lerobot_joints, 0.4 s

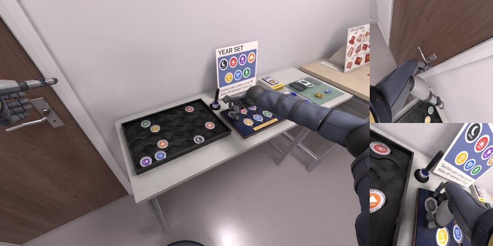R joints 72 48 -83 80 54 -52 44, 669 -304 898, 0 0 -100, 100 -3 0, 30, tips 15 16 107, 16 78 108, 7 44 65, -10 42 57, -22 40 52. L joints 80 74 -52 141 -129 103 -8, 483 321 1213, 89 -26 -37, -10 -91 40, 96, tips 15 12 123, 21 -106 124, 4 -106 125, -13 -107 122, -28 -104 102. Torso joints 712. Camera 130 -8 1424, 69 -7 -72, -10 -99 0
{"right_j1.pos": 72.2, "right_j2.pos": 48.5, "right_j3.pos": -83.3, "right_j4.pos": 80.1, "right_j5.pos": 54.3, "right_j6.pos": -51.9, "right_j7.pos": 43.7, "right_grip.pos": 31, "right_thumb_x.pos": 14.9, "right_thumb_y.pos": 16.4, "right_thumb_z.pos": 107.4, "right_index_x.pos": 16.4, "right_index_y.pos": 78.3, "right_index_z.pos": 107.6, "right_middle_x.pos": 6.7, "right_middle_y.pos": 43.7, "right_middle_z.pos": 65.5, "right_ring_x.pos": -10.1, "right_ring_y.pos": 41.7, "right_ring_z.pos": 57.5, "right_little_x.pos": -21.7, "right_little_y.pos": 40.4, "right_little_z.pos": 52.2, "left_j1.pos": 79.7, "left_j2.pos": 74.3, "left_j3.pos": -51.8, "left_j4.pos": 141.4, "left_j5.pos": -128.5, "left_j6.pos": 103.1, "left_j7.pos": -8.1, "left_grip.pos": 100, "left_thumb_x.pos": 15.0, "left_thumb_y.pos": 12.0, "left_thumb_z.pos": 123.1, "left_index_x.pos": 21.1, "left_index_y.pos": -105.7, "left_index_z.pos": 124.2, "left_middle_x.pos": 4.0, "left_middle_y.pos": -106.2, "left_middle_z.pos": 125.3, "left_ring_x.pos": -12.6, "left_ring_y.pos": -106.9, "left_ring_z.pos": 121.5, "left_little_x.pos": -28.1, "left_little_y.pos": -104.4, "left_little_z.pos": 102.2, "t1.pos": 711.8}

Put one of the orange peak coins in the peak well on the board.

{"right_j1.pos": 73.4, "right_j2.pos": 48.9, "right_j3.pos": -83.7, "right_j4.pos": 81.0, "right_j5.pos": 55.0, "right_j6.pos": -52.8, "right_j7.pos": 43.9, "right_grip.pos": 32, "right_thumb_x.pos": 15.3, "right_thumb_y.pos": 15.1, "right_thumb_z.pos": 107.3, "right_index_x.pos": 16.4, "right_index_y.pos": 78.1, "right_index_z.pos": 107.7, "right_middle_x.pos": 6.7, "right_middle_y.pos": 43.5, "right_middle_z.pos": 66.9, "right_ring_x.pos": -10.1, "right_ring_y.pos": 41.5, "right_ring_z.pos": 59.3, "right_little_x.pos": -21.8, "right_little_y.pos": 40.2, "right_little_z.pos": 53.9, "left_j1.pos": 79.6, "left_j2.pos": 74.4, "left_j3.pos": -51.8, "left_j4.pos": 141.5, "left_j5.pos": -128.6, "left_j6.pos": 103.0, "left_j7.pos": -8.0, "left_grip.pos": 100, "left_thumb_x.pos": 15.0, "left_thumb_y.pos": 12.0, "left_thumb_z.pos": 123.1, "left_index_x.pos": 21.1, "left_index_y.pos": -105.6, "left_index_z.pos": 124.2, "left_middle_x.pos": 3.9, "left_middle_y.pos": -106.2, "left_middle_z.pos": 125.3, "left_ring_x.pos": -12.6, "left_ring_y.pos": -106.9, "left_ring_z.pos": 121.5, "left_little_x.pos": -28.2, "left_little_y.pos": -104.4, "left_little_z.pos": 102.2, "t1.pos": 712.4}
